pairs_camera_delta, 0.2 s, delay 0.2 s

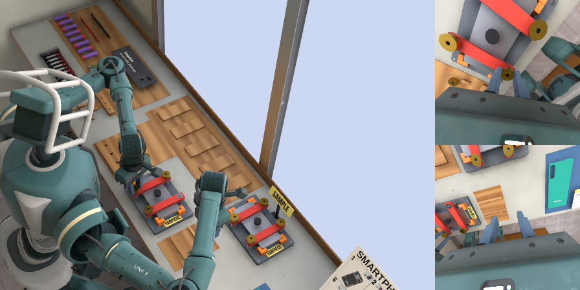R -20 232 1597, -5 64 76, 54 66 -52, 40. L -264 136 1816, -5 64 77, -63 58 -52, 25. Base. Camera 1545, 5 -64 -77

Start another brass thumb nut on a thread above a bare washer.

R: position x=+0 y=+0 z=+0 | L: position x=-1 y=+0 z=+1 rotation rx=-3.2 ry=+33.5 rz=+41.0 grip=-3
